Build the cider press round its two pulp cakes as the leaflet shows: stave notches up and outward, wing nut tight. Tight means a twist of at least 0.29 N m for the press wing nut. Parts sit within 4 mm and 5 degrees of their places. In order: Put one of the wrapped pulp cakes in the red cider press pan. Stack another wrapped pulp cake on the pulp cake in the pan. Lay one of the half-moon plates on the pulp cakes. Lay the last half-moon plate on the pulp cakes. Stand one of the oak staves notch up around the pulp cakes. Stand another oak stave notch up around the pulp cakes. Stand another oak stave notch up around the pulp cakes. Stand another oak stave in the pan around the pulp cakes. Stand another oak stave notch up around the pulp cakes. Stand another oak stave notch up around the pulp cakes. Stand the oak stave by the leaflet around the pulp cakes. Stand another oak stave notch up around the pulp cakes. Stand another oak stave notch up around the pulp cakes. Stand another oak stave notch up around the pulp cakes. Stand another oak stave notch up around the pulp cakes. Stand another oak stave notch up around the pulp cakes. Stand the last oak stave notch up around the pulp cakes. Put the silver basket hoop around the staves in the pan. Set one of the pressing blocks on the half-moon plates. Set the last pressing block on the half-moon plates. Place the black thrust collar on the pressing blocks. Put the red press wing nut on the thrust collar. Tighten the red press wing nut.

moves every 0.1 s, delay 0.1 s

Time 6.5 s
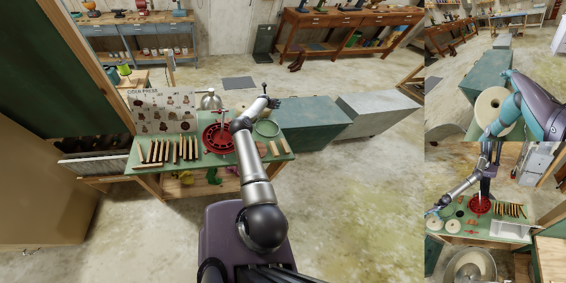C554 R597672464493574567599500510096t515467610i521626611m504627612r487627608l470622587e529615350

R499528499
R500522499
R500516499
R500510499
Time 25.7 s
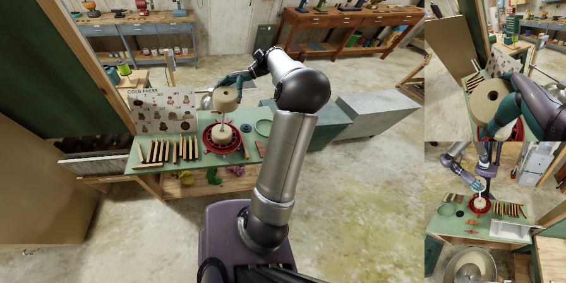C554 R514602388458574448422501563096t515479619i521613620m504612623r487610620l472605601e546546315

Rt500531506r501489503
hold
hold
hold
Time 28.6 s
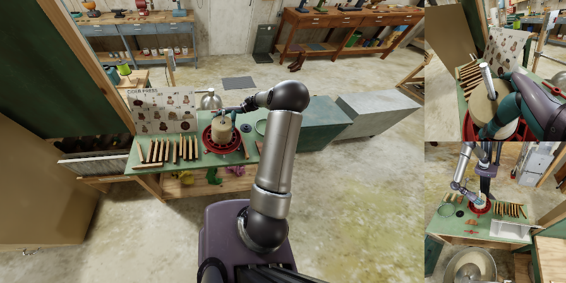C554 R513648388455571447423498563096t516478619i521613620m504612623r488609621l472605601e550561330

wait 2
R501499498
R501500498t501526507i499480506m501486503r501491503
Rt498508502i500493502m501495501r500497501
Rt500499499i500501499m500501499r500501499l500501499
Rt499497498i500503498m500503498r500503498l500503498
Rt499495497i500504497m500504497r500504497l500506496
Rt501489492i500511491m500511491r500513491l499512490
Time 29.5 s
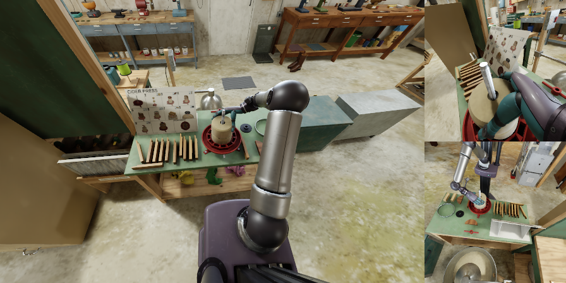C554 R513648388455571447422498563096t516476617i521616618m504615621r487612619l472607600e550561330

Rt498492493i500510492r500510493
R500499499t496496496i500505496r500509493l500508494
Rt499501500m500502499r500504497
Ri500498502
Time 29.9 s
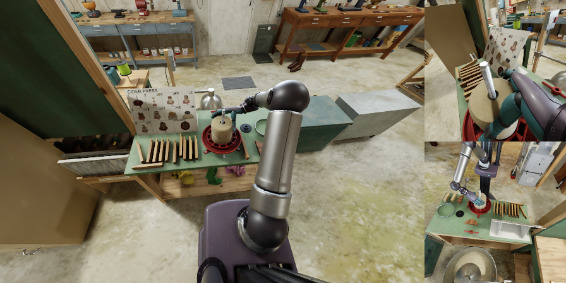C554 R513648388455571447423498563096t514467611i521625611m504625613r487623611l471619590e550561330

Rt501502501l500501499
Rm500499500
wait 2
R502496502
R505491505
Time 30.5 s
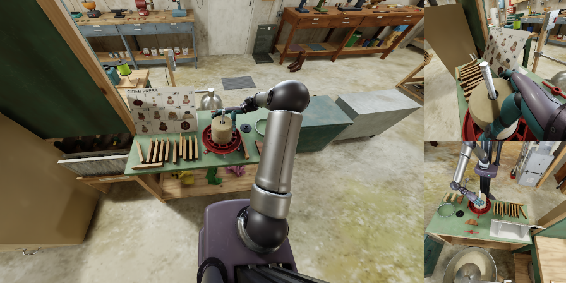C554 R513648388455571447423498563096t515469611i521624612m504624613r487625610l471620589e550561330

R510484510e499502503
R514478514
R518472519
R519469522
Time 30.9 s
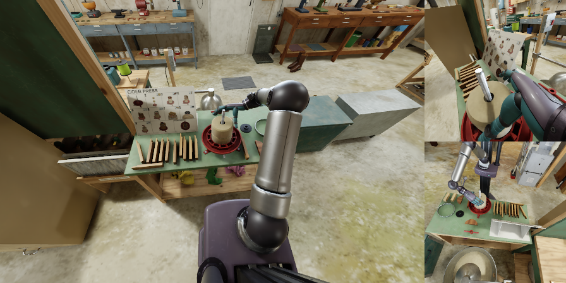C554 R516643392455571447423498563096t515470612i521624612m504624613r487625610l471620589e550562330

R518471520
R515477515
R509486509
R505493504
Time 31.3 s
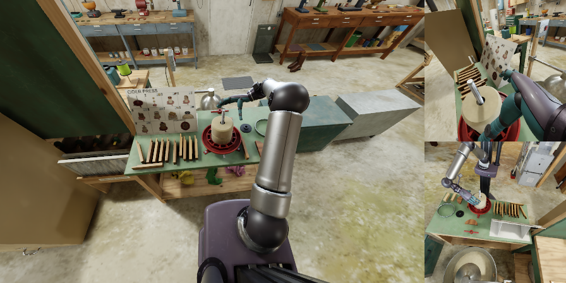C554 R521635398455571447423498563096t515470612i521624612m504624613r487625610l471620589e551563331

hold
hold
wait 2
Rt500501502i499498502m500493503r500498501
Rt500506505i497492506m500464504r500476507l500492507
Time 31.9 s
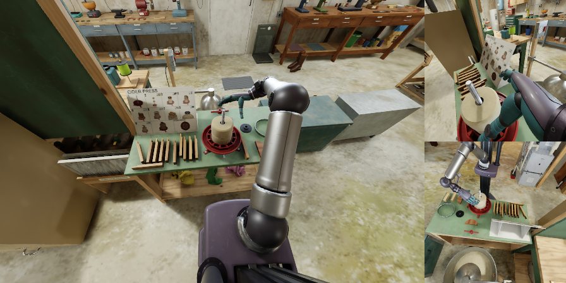C554 R522634399455571447423498563096t515470612i521624612m504624613r487625610l471620589e552564332

Rt501512508i495486509m501432485r500436497l503459517
Rt500516509i496484509m502432466r502424471l507427500
Rt501513507i497489506m502456462r503443454l508430467
Rm502485475l504460457
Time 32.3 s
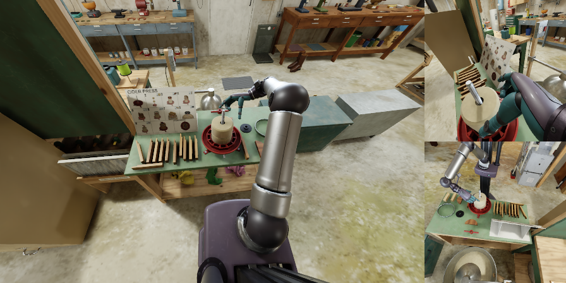C554 R522634399455571447423498563077t515485622i516608623m505547587r489545587l477548592e552564332

Rt500503501r501495480
Rm500499494l500500489
R500500499t499510501i500494502r500500495
R501504503501503499500t499516501i500488502l501500497
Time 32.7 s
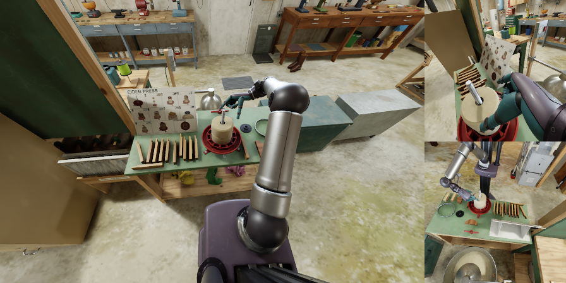C554 R522634399455571447423498563069t516490624i515605624m506543575r490540567l478539561e552564332

R502511509503506497500t500515501r500500499l501500499
R503522518506512494500t500507500i500488500
R504532526508517491500t500502500i500497500
R505542534510522488500t500514500i500489501m500500499r500500499l500500499
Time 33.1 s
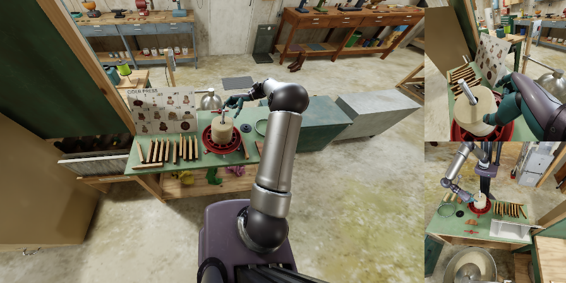C554 R522640404453576455429498571048t515504624i515590626m506543574r490540566l479539560e551564332

R505548540510526486500t500503500i500496500m500501500r500499500l500500499
R505553543510528484500t500512500i500488500m500500499r500500499
R505554545510529483500t500495500i500502499m500500501r500500501l500500501e479510510
R505555544508529482500e474514513
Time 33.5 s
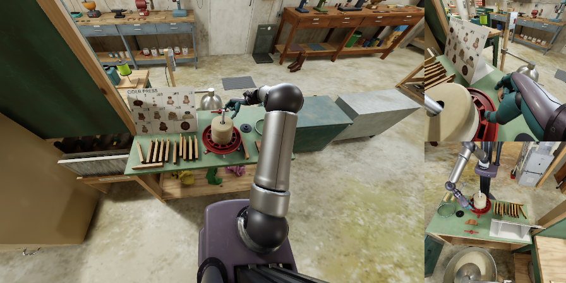C554 R524656418456587476452500588034t515513625i515581626m506543573r490540565l479539559e548566334

R505553544507529482500e470519515
R505549541506527483500
R504542536505523484500
R503533528503516488500
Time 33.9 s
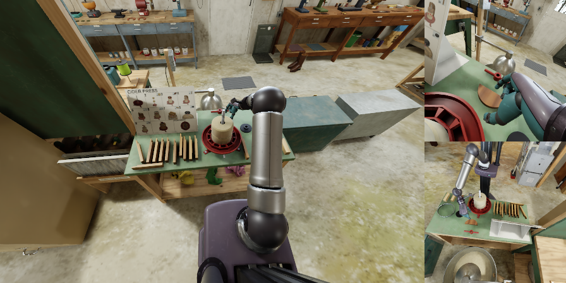C554 R526670431467594491476500597043t515507625i515587625m506543574r490540566l478539560e541571338

R502524520502510493500
R501514512
hold
hold
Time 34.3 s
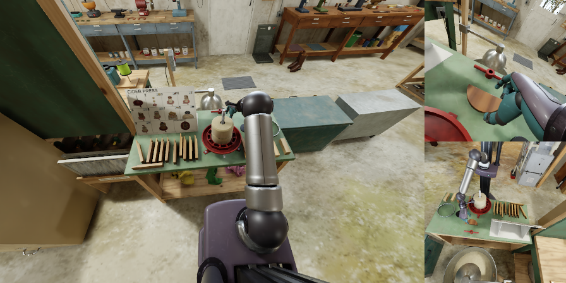C554 R526678438474596497487500599043t515507625i515587625m506543574r490540566l478539560e535578341

hold
hold
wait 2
R501506500
R502513500500500499500
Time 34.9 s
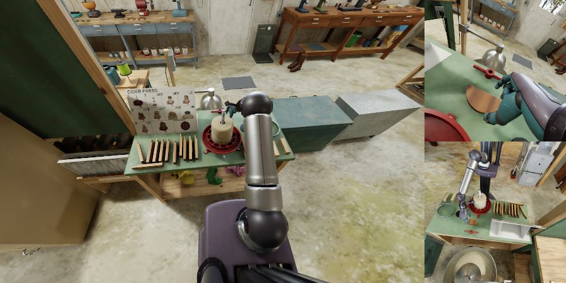C554 R526679438474596497488500599043t515507625i515587625m506543574r490540566l478539560e535578342

R502522500
R502525500500499499500
R501523500
R501517499t500504500i500495500
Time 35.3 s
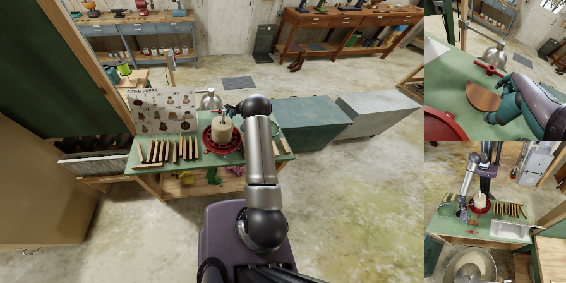C554 R527685438475597497487500599043t515507625i515587625m506543574r490540566l478539560e536581343

R500511499
R500506499t500504500i500495500
Rt500503500i500495500
Rt500503500i500495500
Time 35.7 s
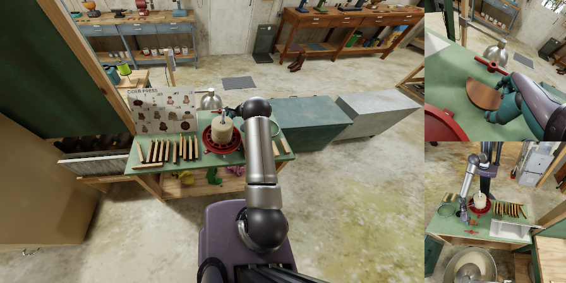C554 R527689438475597497487500599037t515511625i515582625m506543574r490540566l478539560e537585345

Rt500503500i500495500
Rt500503500i500495500
Rt500504500r500500499l501500499
Rt501515498i501485498m500500497r500500497l501500497
Rt502526495i503475494
Rt502528494i503472493m501500497r500500497l501500497
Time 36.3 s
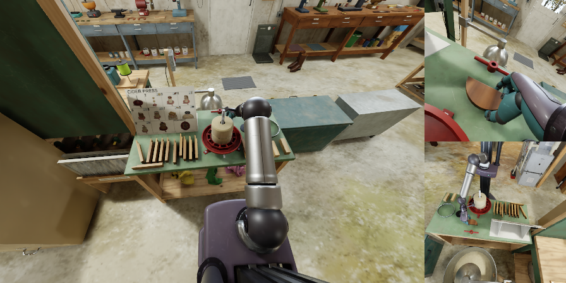C554 R527689438475597497487500599032t515513625i515577626m506543574r490540565l479539559e537585345

Rt502530493i503470492m501500497r500500497l501500497
Rm500500497r500500497
R501496499m500500497r500500497l500500498
R501492499m500500497r500500497l500500498
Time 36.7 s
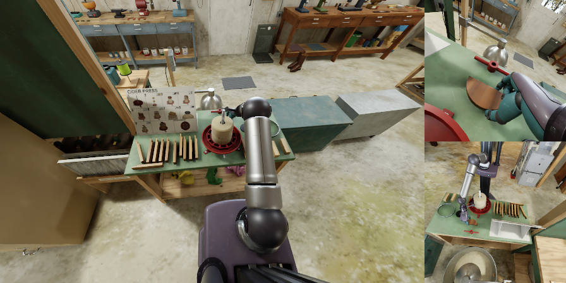C554 R527689438475597497487500599030t515515624i514576625m507543569r490540561l479539555e537585345

R500484499500501500500
R499475498500502500500i505470492m500500497r500501497l500501498
R496465496500506500500
R491456492500511500500t501529493m500500497e474466483
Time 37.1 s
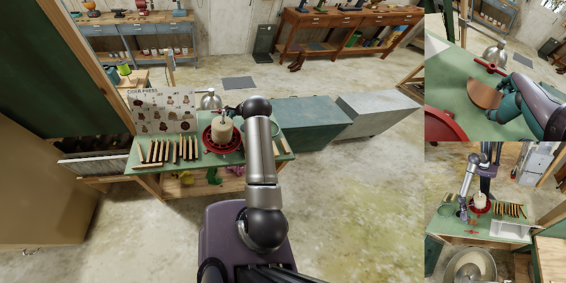C554 R527686438475597497488500599030t515515624i514576625m507543566r490540559l479539553e536582344

R484450487500517500500m500501498r500501499l500501499e461459476
R476445482500521500500e448456468
R470445477500524500500e437459461
R466445475500525500500m500501499r499501499l500501499
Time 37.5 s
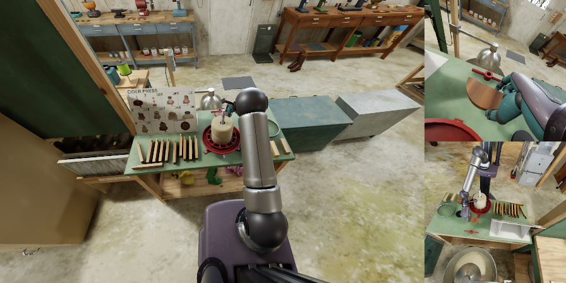C554 R522672435474597500503500600030t515515624i515576625m506544563r490541557l478541552e526570337

R464446473500526500500
R463446473500526500500
R462446472500526500500
R462445473500526500500
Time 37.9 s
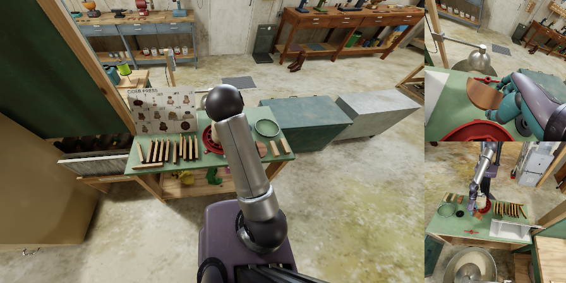C554 R510653427476597508533500594031t515515624i515576625m506545562r490542556l478542551e497560318

R462445472500526500500
R462444473500526500500e435522449
R462446471500526499500e444525453
R461447469500526499500e453526457
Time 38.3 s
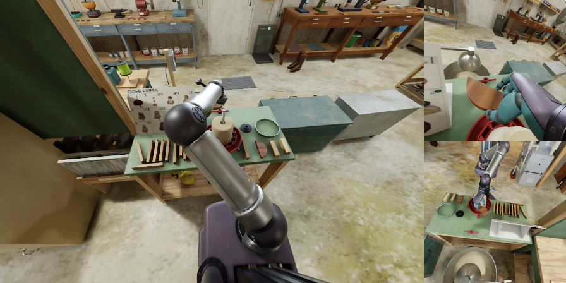C554 R498636419478596515558501581031t515515624i515576625m506545562r490542556l478542551e477565301

R461452464500526499500
R463457458500526499500
R467467450500526499500
R473479442500526500500
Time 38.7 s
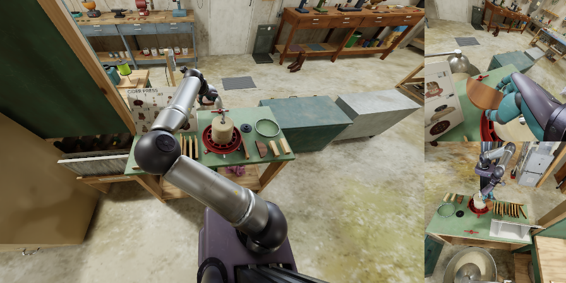C554 R488623410483597520576500565031t515515624i515576625m506545562r490542556l478542551e468569291

R486494438499526500500
R504508440499526500500e480520460
R523520450499526499500
R538529463499526499500
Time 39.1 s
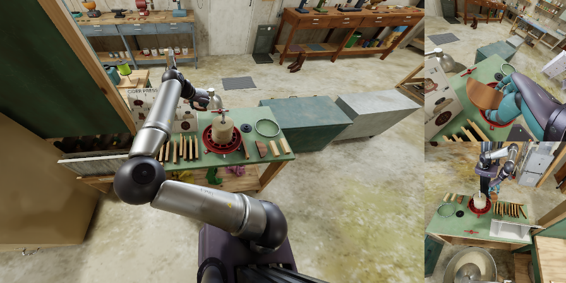C554 R482619392489596524591500541031t515515624i515576625m506545562r490542556l478542551e461574277

R545533476499523499500
R544533485499518500500
R536529492500512500500
R527523496
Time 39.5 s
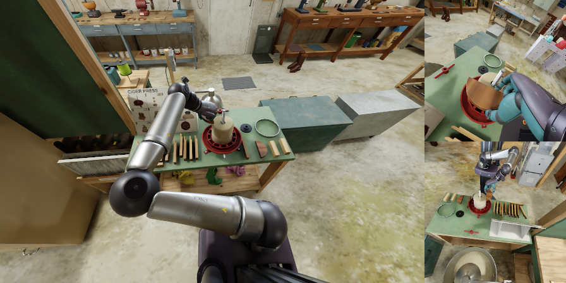C554 R494629383496597525599500516031t515515624i515576625m506545562r490542556l478542551e457581274

R517516498
R510509499
hold
hold
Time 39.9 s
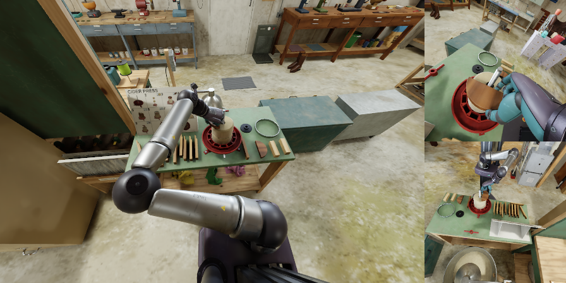C554 R501635382497597526599500511031t515515624i515576625m506545562r490542556l478542551e457583276

hold
hold
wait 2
R507502498503499500500
R512506498506498500500
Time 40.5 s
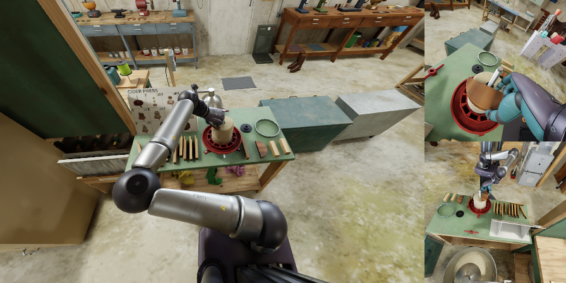C554 R502636382497596526599500511031t515515624i515576625m506545562r490542556l478542551e457583276

R513509498506498500500
R510508498
R506507499
R503506499
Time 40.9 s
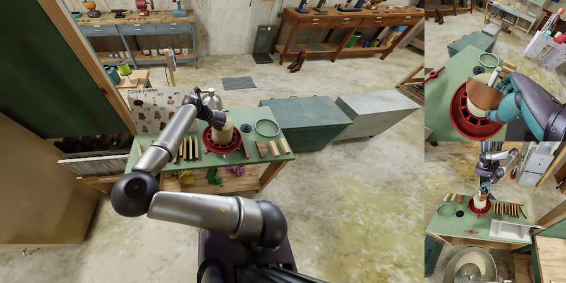C554 R505638382497595531599499513031t514515624i515576625m506545562r490542556l478542551e456584275

R502504499
hold
hold
hold
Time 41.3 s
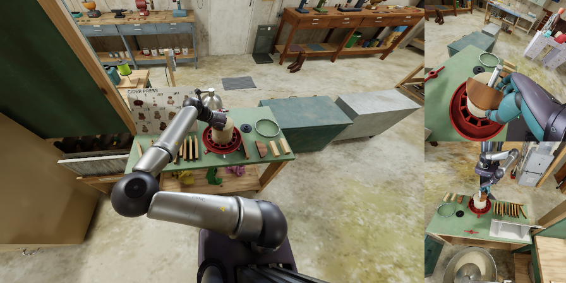C554 R505640382497595531599499513031t514515624i515576625m506545562r490542556l478542551e456584275

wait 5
R502500499
hold
hold
Rt501522496i503477495r500501500
Rt500508499i501492499
Rt500499500i500501500r500499500
Rt500497500i500503500r500499500
Rt500496500i500505500
hold
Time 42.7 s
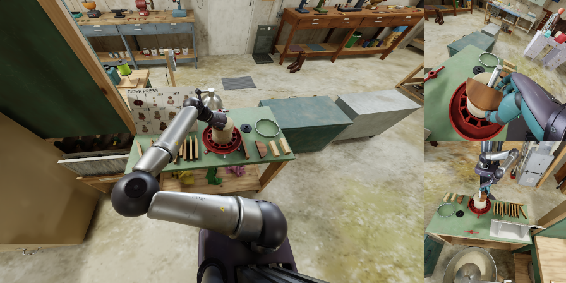C554 R505640382497595531599499513035t514511624i515579625m506545562r490541556l478542551e456584275

R501499500
Rt501500500m500499505r500499502l500498504
Rt500501500m500498507r500499506l500499503
Rt500502500m500499508r500499505l501498506
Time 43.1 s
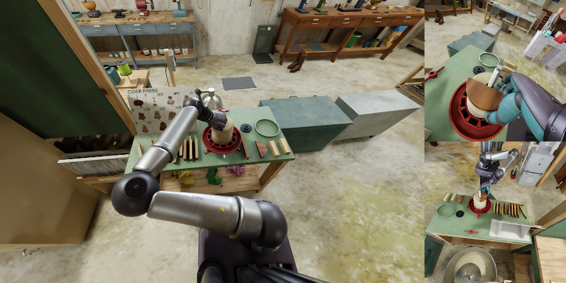C554 R505640382497595531599499513038t515510624i515582625m506544565r490541557l478541552e456584275

Rt500502500m500500506
Rm500500505r500500502l500500503
Rr500500502l500500502
Rr500500502
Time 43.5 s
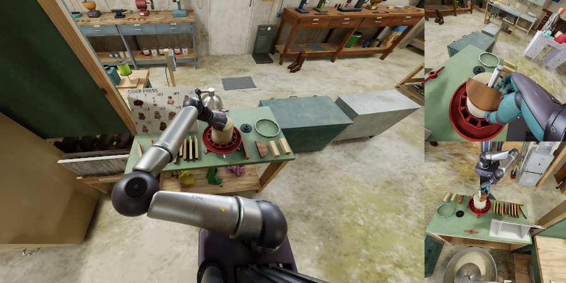C554 R505640382497595531599499513036t515511624i515582625m506543574r490540563l478540558e456584275

Rr500500502
R501497499r500500502l501500501
R501493498r500500502
R501486498
R501478498e502494497
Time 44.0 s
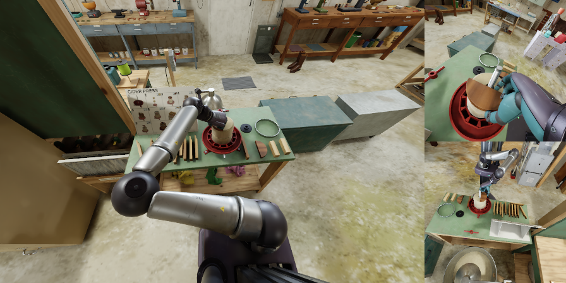C554 R505639382497595531599499513036t515511624i515582625m506543574r490540565l479539559e456584275

R501469499e503492497
R500461499
R500455499
R501453498
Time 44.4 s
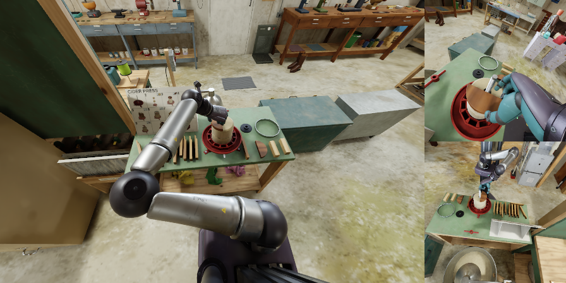C554 R505627382497595531599499513036t515511624i515582625m506543574r490540566l479539559e458580274

R501457499l500500501
R502465499
R501476499
hold
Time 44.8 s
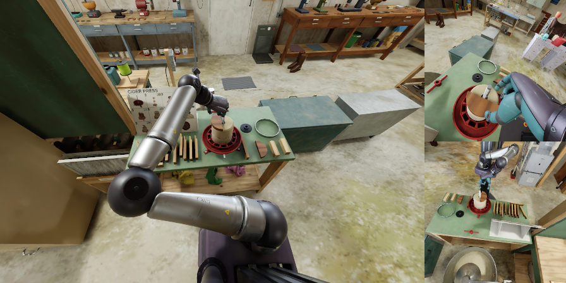C554 R505615382497595531599499513036t515512624i515582625m506543574r490540566l479539560e460575274

R501494499
hold
hold
hold
hold
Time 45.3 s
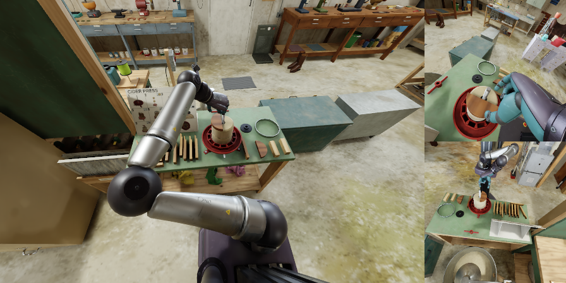C554 R505614382497595531599499513036t515512624i515582625m506543574r490540566l479539560e460574274

B500504500
B500512501
B500521502
B499530503
B499538504
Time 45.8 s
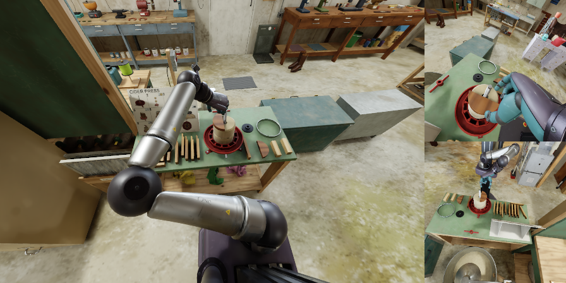C554 R505614382496595531599499513036t515512624i515582625m506543574r490540566l479539560e458575273

B499545504
B499552505
B499557505
B499562506
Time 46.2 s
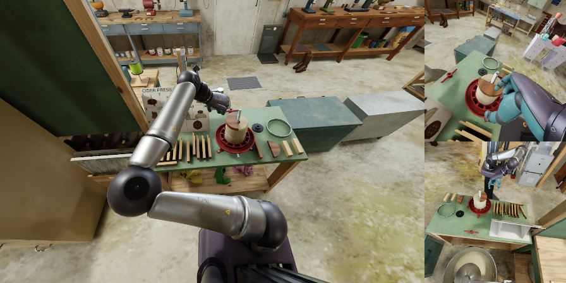C554 R505614382497595531599499513036t515512624i515582625m506543574r490540566l479539560e457575273

B498565506
B498567507
B498568507
B499569507
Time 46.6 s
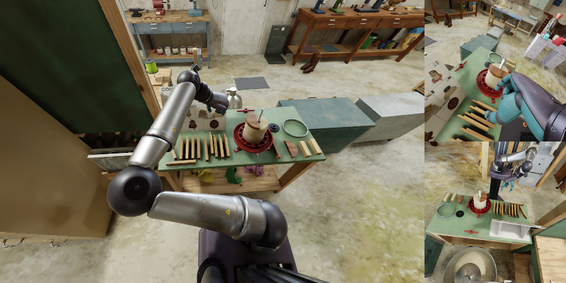C554 R505614382497595531599499513036t515512624i515582625m506543574r490540566l479539560e457574273

B499568506
B499565506
B499561506
B499556505
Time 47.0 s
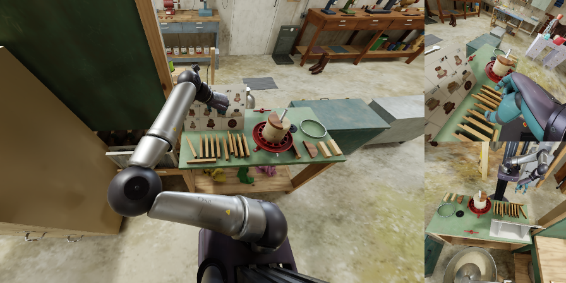C554 R505614382497595531599499513036t515512624i515582625m506543574r490540566l479539560e461574274

B499551505
B499544504
B499537504
B499529503
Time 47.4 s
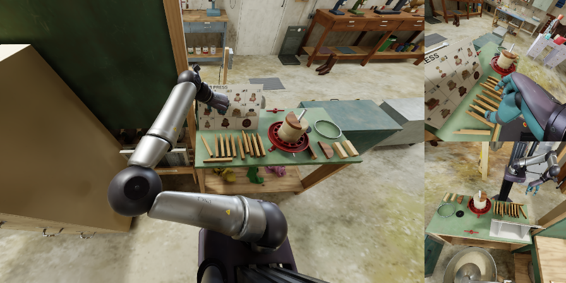C554 R506614382497595531599499513036t515512624i515582625m506543574r490540566l479539560e459574273

B499520502
B500511501
hold
hold
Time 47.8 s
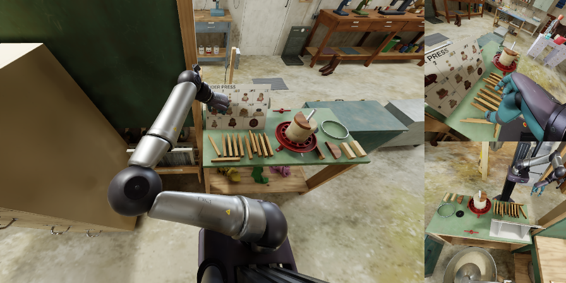C554 R506614382497595531599499513036t515512624i515582625m506543574r490540566l479539560e461574274

hold
hold
hold
hold
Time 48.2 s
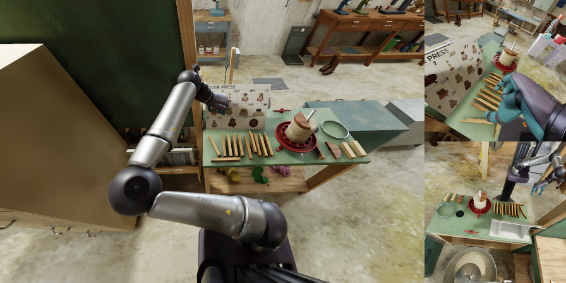C554 R505614382497595531599499513036t515512624i515582625m506543574r490540566l479539560e460574274

hold
R510501497t500495500i500505500
R521503495
R540507491
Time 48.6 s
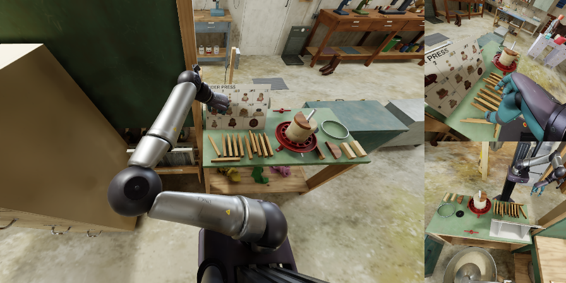C554 R506614382497595531599499513039t515510624i515584625m506543574r490540566l479539560e460574274

R555510488500501500500
R569513484
R577515483499501500500
R581516482499501500500
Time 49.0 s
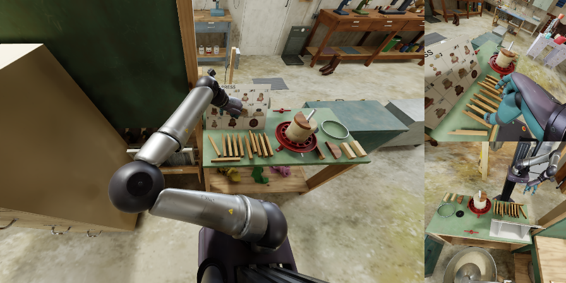C554 R526618378497595531599500512043t515507624i515587625m506543574r490540566l479539560e464569275

R582517481
R582517481500502499500
R582516481
R582516481500502499500
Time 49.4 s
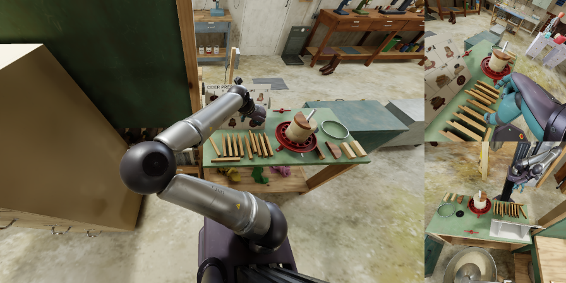C554 R549623373497595530599500511043t515507624i515587625m506543574r490540566l479539560e470562281

R582516481499501500500
R583516481499501500500
R583516481499501500500
R583516482
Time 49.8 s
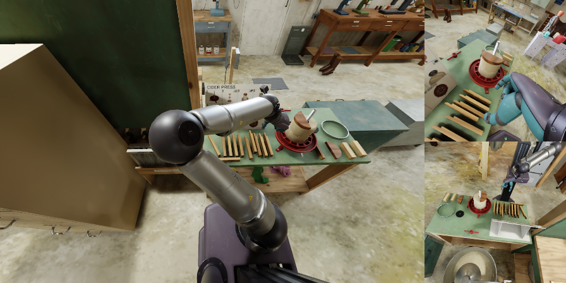C554 R574628368497596529599500510043t515507624i515587625m506543574r490540566l479539560e483552291

R582516482500502499500
R582516482
R583516482500502499500
R583517483
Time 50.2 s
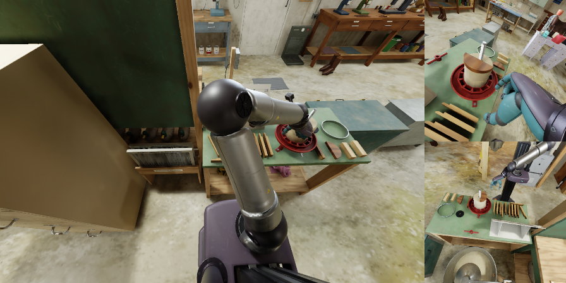C554 R600634362498596528600500509043t515507624i515587625m506543574r490540566l479539560e504544302

R583518485e580496522
R582521489500501500500e580503522
R581526494e580511522
R579531500500502500500e579519523
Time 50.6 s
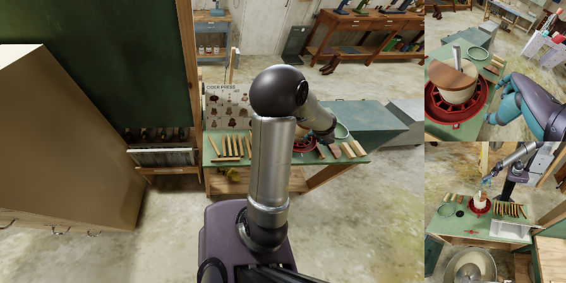C554 R626640358498596527600500508043t515507624i515587625m506543574r490540566l479539560e529542309

R577536505
R575539509500502500500
R574542512
R573543513500501500500
